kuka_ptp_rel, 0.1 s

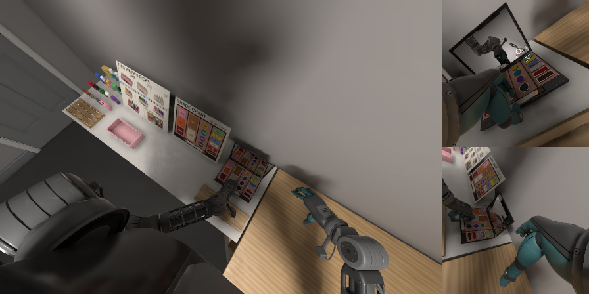R joints -17 43 -1 132 53 -68 -17, 379 -233 264, 0 1 -100, 70 71 1, 96, tips 15 -12 123, 21 106 124, 4 106 125, -13 107 122. L joints -23 3 -36 96 -42 -48 55, 307 27 16, 3 -2 -100, -100 -4 -2, 8, tips 18 -30 106, 18 -64 108, 7 -43 70, -10 -41 62. Torso joints 719. Base. Head 35 69. Camera 206 32 897, 30 21 -93, 57 -82 0

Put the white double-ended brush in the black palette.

L: GRIP(8.5)
